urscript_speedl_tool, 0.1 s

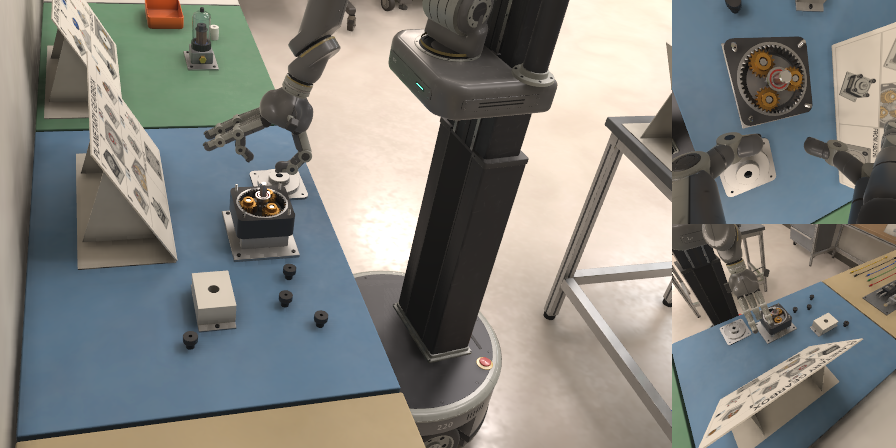R -44 914 1417, -30 94 -18, -95 -31 -4, 49, tips 0 -37 159, 30 125 157, 0 35 160, -30 125 156. Base. Camera 1044, 7 59 80, 99 -12 0

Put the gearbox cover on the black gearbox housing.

speedl(in_tool([-0.185, -0.053, 0.050, 0.21, 0.00, 0.63]), a=5)
rq_move(173)
set_thumb([0.000, 0.000, 0.000])
set_index([0.000, 0.000, 0.000])
set_middle([0.000, 0.000, 0.000])
set_ring([0.000, 0.000, 0.000])
set_base([0.000, 0.000, 0.00])
